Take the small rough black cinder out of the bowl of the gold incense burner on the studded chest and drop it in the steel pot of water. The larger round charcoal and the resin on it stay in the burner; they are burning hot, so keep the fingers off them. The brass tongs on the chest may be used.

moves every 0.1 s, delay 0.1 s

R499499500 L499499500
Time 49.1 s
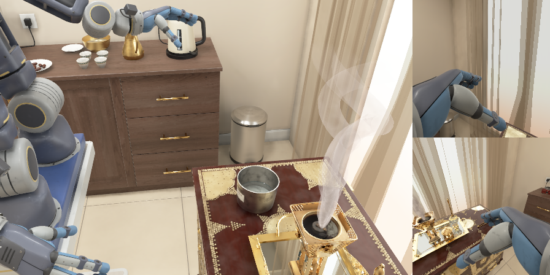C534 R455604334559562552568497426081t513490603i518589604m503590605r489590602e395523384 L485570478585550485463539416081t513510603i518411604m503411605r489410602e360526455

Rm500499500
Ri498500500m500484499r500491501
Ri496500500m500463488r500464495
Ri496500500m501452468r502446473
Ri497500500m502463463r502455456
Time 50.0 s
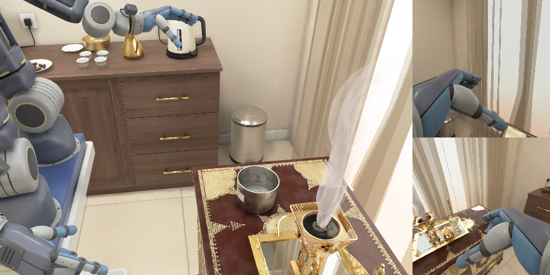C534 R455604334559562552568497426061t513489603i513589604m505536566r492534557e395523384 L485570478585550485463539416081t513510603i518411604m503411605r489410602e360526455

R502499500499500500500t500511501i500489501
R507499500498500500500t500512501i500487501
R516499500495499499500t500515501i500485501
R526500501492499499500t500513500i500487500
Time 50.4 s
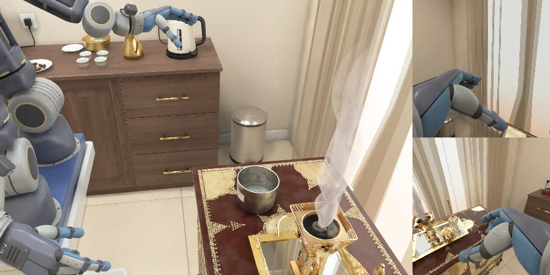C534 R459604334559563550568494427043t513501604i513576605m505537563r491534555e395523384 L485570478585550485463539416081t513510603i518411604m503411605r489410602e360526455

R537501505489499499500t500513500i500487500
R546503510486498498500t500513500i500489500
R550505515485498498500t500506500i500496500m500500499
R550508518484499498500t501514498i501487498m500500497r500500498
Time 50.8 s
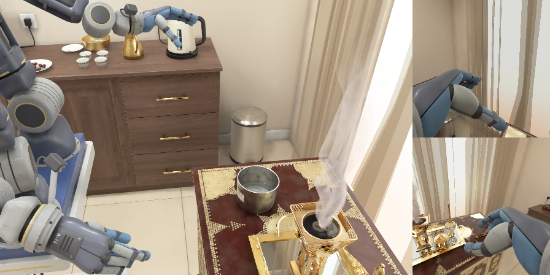C534 R479606338559571539570479432022t513515605i513562605m505537562r491534555e399523382 L485570478585550485463539416081t513510603i518411604m503411605r489410602e360526455

R549511523484499498500t500502500i499498500m500499500r501500500
R546513527484498498500t500503499i500495499m500500501r501500500
R534511523487498498500t499497501i499504501r500500501
R519507514491500499500
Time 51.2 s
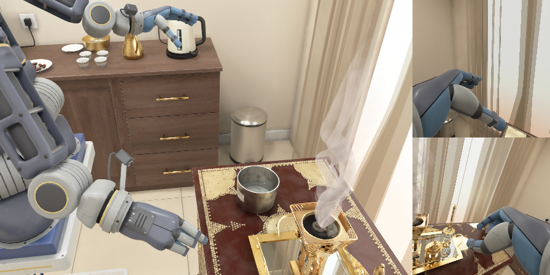C534 R498612348561576524571462440015t513520604i513558605m505536562r492534555e407524377 L485570478585550485463539416081t513510603i518411604m503411605r489410602e360526455

R510504509494500499500
R508503507496500499500
R508503507496500499500
R508503508496499499500
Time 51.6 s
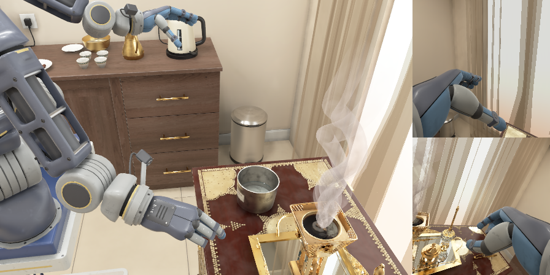C534 R502614351561577518570457444018t512518605i513561605m505537562r492534555e411525376 L485570478585550485463539416081t513510603i518411604m503411605r489410602e360526455

R507504508496499499500
R508504507496500500500e512502503
R508504507496500500500e515502511
R507504508497499500500e517503516
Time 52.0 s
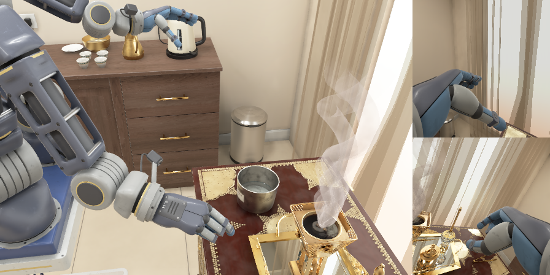C534 R506616355562578514571453447018t512518605i513561605m505537562r492534555e416526378 L485570478585550485463539416081t513510603i518411604m503411605r489410602e360526455

R506503506497499500500e517503519
R507502506496499500500e516503521
R507503506e517504522
R506502506497500500500e516505523
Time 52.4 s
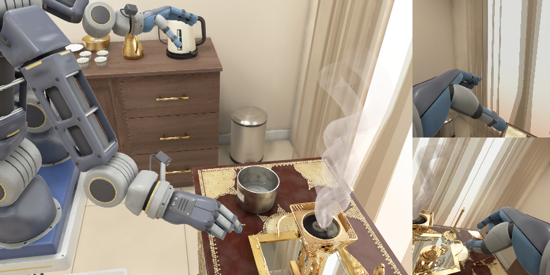C534 R510618357561578511572451450018t512518605i513561605m505537562r492534555e424528387 L485570478585550485463539416081t513510603i518411604m503411605r489410602e360526455

R506502506496500500500e515505524
R506502506496499500500e515507524
R506502506496499500500e515508525
R506502506497500500500e515508524
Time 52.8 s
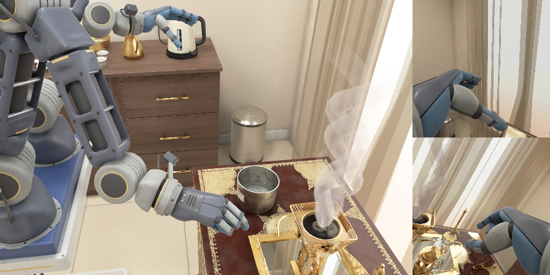C534 R513619360561579507572449454018t512518605i513561605m505537562r492534555e430531397 L485570478585550485463539416081t513510603i518411604m503411605r489410602e360526455

R506503506497500500500e514509524
R509503507496499501500e515512527
R523507512492497503500e524523540
R537512518489496505500e532534550
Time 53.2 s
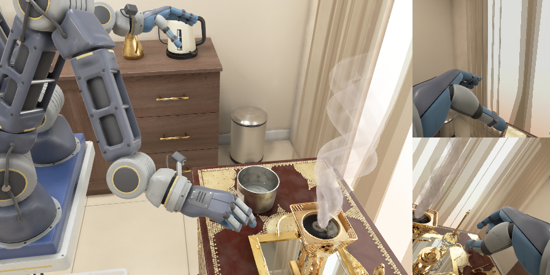C534 R519621363559581503574447459018t512518605i513561605m505537562r492534555e438537411 L485570478585550486463539416081t513510603i518411604m503411605r489410602e360526455

R544515521488495508500e531540551
R544515521488494510500e525536539
R542516520489494512500
R540517519491494514500
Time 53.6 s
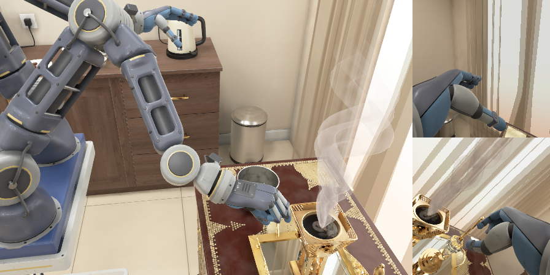C534 R538629373547588492585453475018t512518605i513561605m505537562r492534555e449551427 L485570478585550485463539416081t513510603i518411604m503411605r489410602e360526455

R538517517492494516500
R535516516493494516500e515501474
R527512512495495513500e513497468
R520508508496496510500e510496466
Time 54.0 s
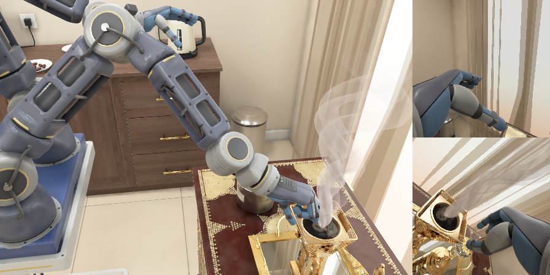C534 R552637379527595486595471487018t512518605i513561605m505537562r492534555e455553418 L485570478585550485463539416081t513510603i518411604m503411605r489410602e360526455

R517509508497497509500
R516508508497497509500
R515505507497497508500e511500447
R514504506498497507500e512507455
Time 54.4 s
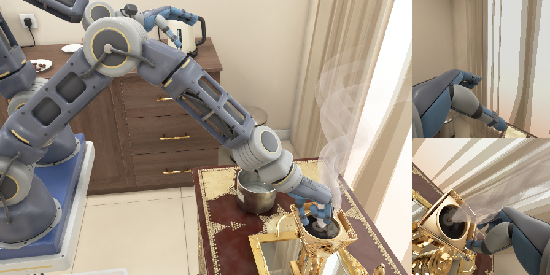C534 R560640382515597481598484492018t512518605i513561605m505537562r492534555e460552398 L485569478585550485463539416081t513510603i518411604m503411605r489410602e360526455

R513507508498497508500e513513466
R511506507499498507500
R509504506499498506500
R505502504
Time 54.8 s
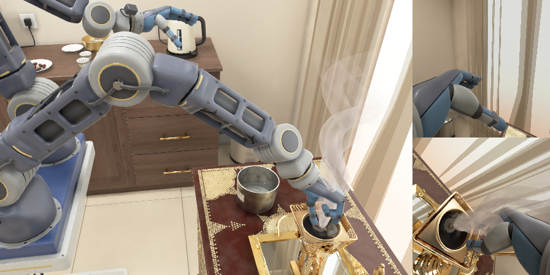C534 R565643385505598479600494496018t512518605i513561605m505537562r492534555e466558387 L485570478585550485463539416081t513510603i518411604m503411605r489410602e360526455

hold
hold
hold
R499499500
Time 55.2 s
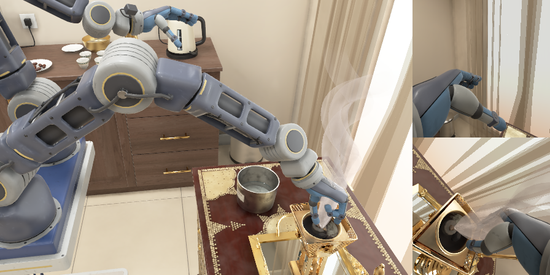C534 R565643385504598478600495496018t512518605i513561605m505537562r492534555e466559387 L485570477585550485463539416081t513510603i518411604m503411605r489410602e360526455

hold
R498499500
R498498500
R498498500
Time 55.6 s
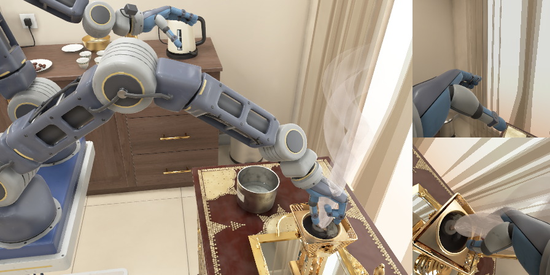C534 R565643385504598479600495496018t512518605i513561605m505537562r492534555e466559387 L485570478585550485463539416081t513510603i518411604m503411605r489410602e360526455

hold
hold
R499502500
R499506500501501500500
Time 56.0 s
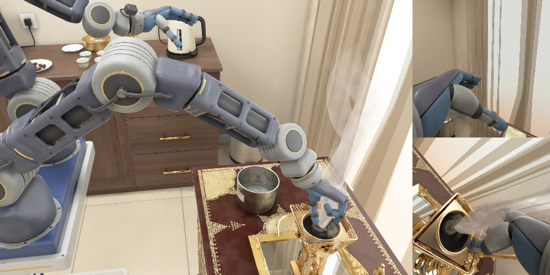C534 R565643385505598479600495496018t512518605i513561605m505537562r492534555e466559387 L485570478585550485463539416081t513510603i518411604m503411605r489410602e360526455

R498512501502502500500
R498515501502502500500
R499515501501502500500
R499513500
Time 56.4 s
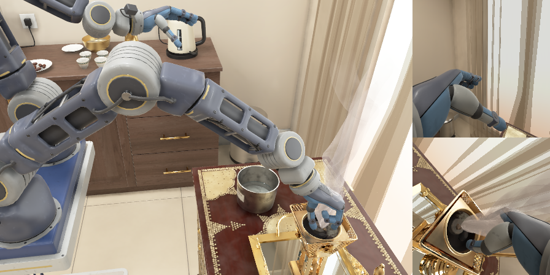C534 R565650386504598481600495493018t512518605i513561605m505537562r492534555e468561388 L485570478585550485463539416081t513510603i518411604m503411605r489410602e360526455

R499511500
R499509500
R499507500
R498506500
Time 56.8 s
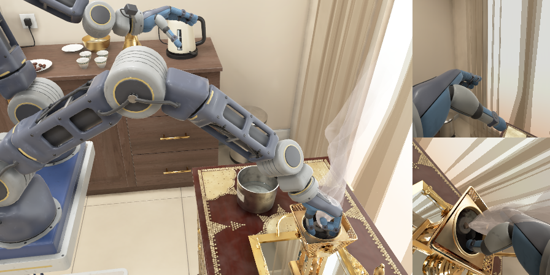C534 R565654386504598481600495493018t512518605i513561605m505537562r492534555e469563390 L485570478585550485463539416081t513510603i518411604m503411605r489410602e360526455

R499503500
R499500500
hold
R499499500
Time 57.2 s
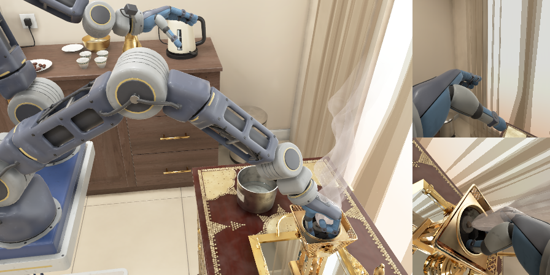C534 R565655386504598481600495493018t512518605i513561605m505537562r492534555e470564390 L485570478585550485463539416081t513510603i518411604m503411605r489410602e360526455

Rt500507500i500494500
R499500500
R499501500t500507500i500494500
Rt500501500i500498500
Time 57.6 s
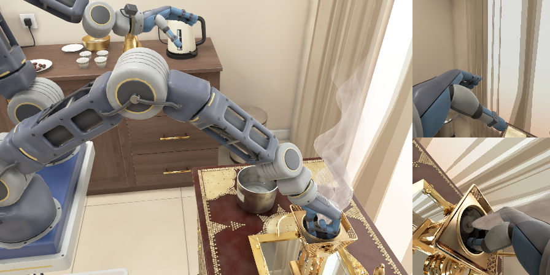C534 R565656386504598481600495493012t512523605i513557606m505537562r492534555e470564390 L485570478585550485463539416081t513510603i518411604m503411605r489410602e360526455

Rt500503499i500496499m500500499r500500499
Rt501503499m500500498r500500498
hold
Rm500500498
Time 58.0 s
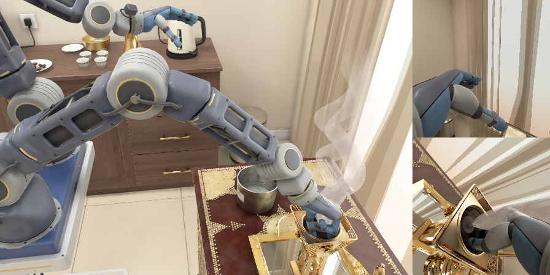C534 R565656386504598481600495493011t512523605i512556606m505537561r492534554e470564390 L485570478585550485463539416081t513510603i518411604m503411605r489410602e360526455

Re500501492
Re501502485
Re501503482
Re501503482
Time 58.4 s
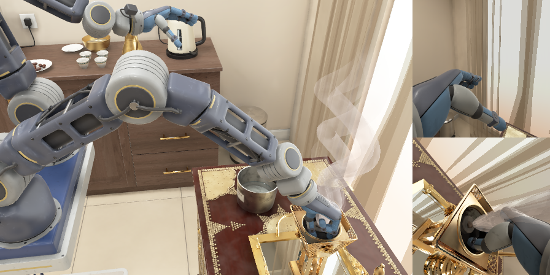C534 R565656386504598481600495493011t512523605i512556606m505537560r492534553e470565385 L485570478585550485463539416081t513510603i518411604m503411605r489410602e360526455

Re501504481
Re500505480
Re501507480
R499497500e500506482
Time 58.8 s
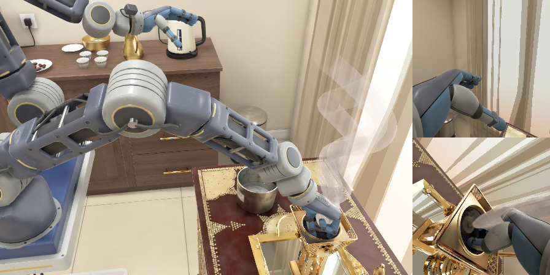C534 R565656386504598481600495493011t513523605i512556606m505537560r492534553e470567377 L485570478585550485463539416081t513510603i518411604m503411605r489410602e360526455

R499492499e498502487
R499487499e497497492
R499481500
R499475500
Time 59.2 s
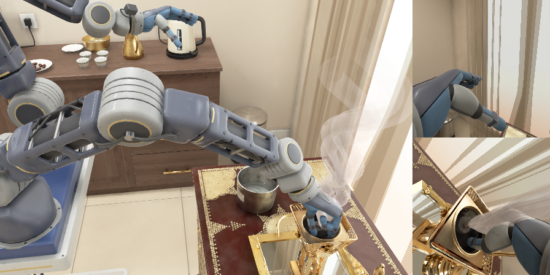C534 R565651385504598481600495493011t513523605i512556606m505537560r492534553e469566373 L485569478585550485463539416081t513510603i518411604m503411605r489410602e360525455

R499470501
R497468506502500499500
R492470518504499495500
R487478529506498492500t499503499i501497499m500500499r500501499
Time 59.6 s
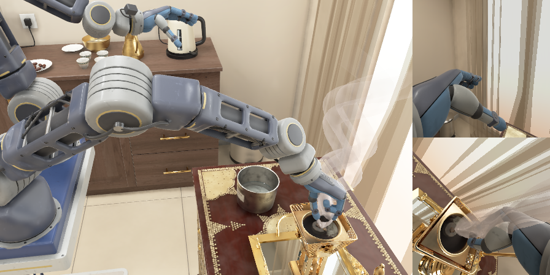C534 R563638389507598484599492493011t513523605i512556606m505537560r492534553e464559373 L485570478585550485463539416081t513510603i518411604m503411605r489410602e360526455

R484490537507498490500
R483500539508498489500
R483504540508497489500e493490515
R482505540508498489500
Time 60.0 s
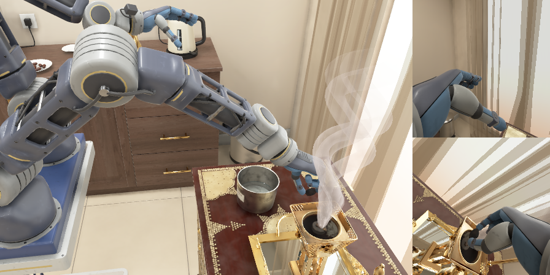C534 R557637406522597495597477495011t512522604i513556605m505537559r492535553e459551381 L485570478585550485463539416081t513510603i518411604m503411605r489410602e360526455

R482506542509498488500
R481507545510497487500
R481511546510497486500
R482515545509497487500
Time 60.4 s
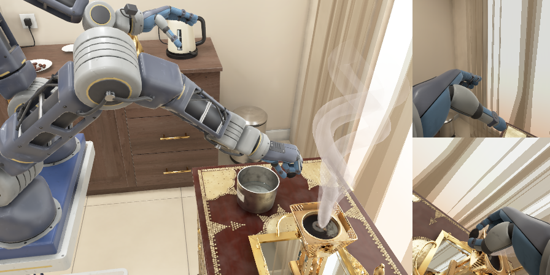C534 R549641425540591509592460495012t512522604i513556605m505537559r492535553e462555379 L485570478585550485463539416081t513510603i518411604m503411605r489410602e360526455

R483520542509497489500
R484525539508498490500
R485530535506498491500e525537510
R487532531505498492500t501504500e524541512
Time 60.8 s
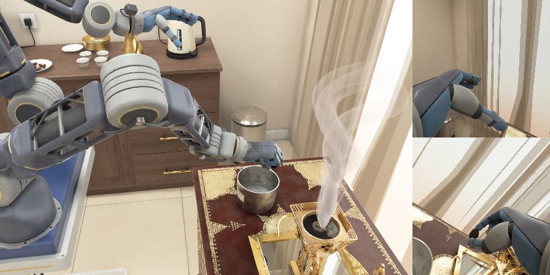C534 R543651443552582521585448493012t512522604i513556605m505537559r492535553e472568382 L485570478585550485463539416081t513510603i518411604m503411605r489410602e360526455

R488534526505499493500e521540514
R490536523504499495500e519542515
R491535520503499496500e515539517
R492533517503499496500e512538516
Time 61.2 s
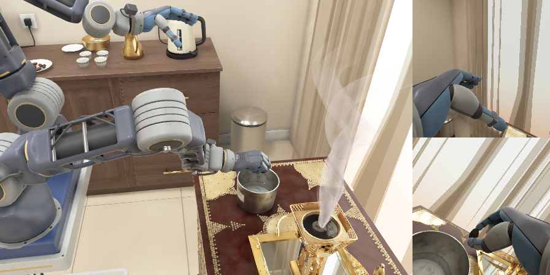C534 R538667454558576527581442490011t512523605i513556605m505537559r492535553e480586389 L485570478585550485463539416081t513510603i518411604m503411605r489410602e360526455

R493527514502499496500
R495519509501500498500
R497510506501500499500
hold
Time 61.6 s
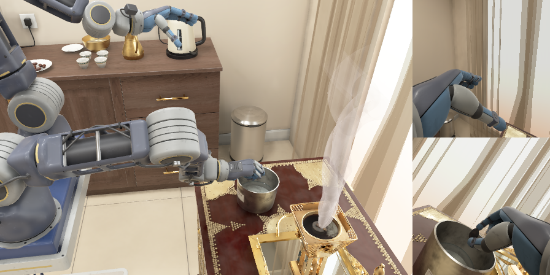C534 R537676458561574529579439489011t512523605i513556605m505537559r492535553e482596394 L485570478585550485463539416081t513510603i518411604m503411605r489410602e360526455

hold
hold
hold
Rt501503499i500498500
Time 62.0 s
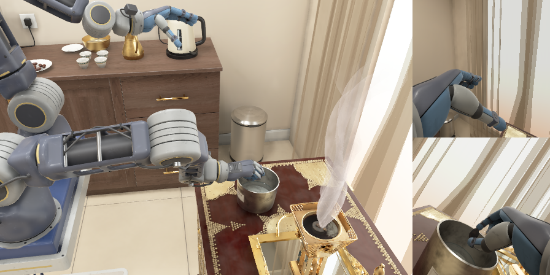C534 R537676458561573530578439489011t512523605i513556605m505537559r492535553e482596394 L485570478585550485463539416081t513510603i518411604m503411605r489410602e360526455

Rt500501500i500499500
Rt500499500i500501500
Rt500497500i500503500
Rt500495500i500505500
